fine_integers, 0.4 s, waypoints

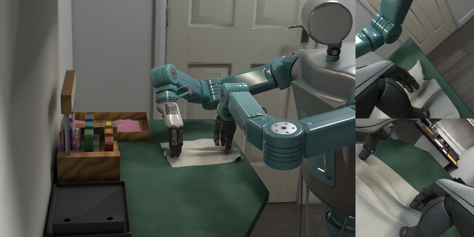R 582 -99 820, 0 0 -100, 3 100 0, 44, tips 15 19 124, 21 75 126, 4 81 125. L 427 -88 821, 0 0 -100, 3 100 0, 43, tips 15 -19 124, 21 -76 125, 4 -80 125. Base. Camera 945 1324 1416, -24 -92 -32, -97 24 4
58169,-9866,82020,-532,-31406,-10,4418,1500,1866,12399,2100,7513,12565,403,8056,12518,42661,-8846,82139,530,31403,-31,4350,1533,-1946,12384,2120,-7602,12548,384,-7989,12506,0,0,0

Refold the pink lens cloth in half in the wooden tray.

58165,-9848,83006,-522,-31413,-14,6785,1495,457,12400,2102,8901,12518,405,8925,12519,42576,-8948,83085,542,31408,-10,7137,1530,-321,12407,2122,-8998,12551,384,-9015,12506,9,0,0
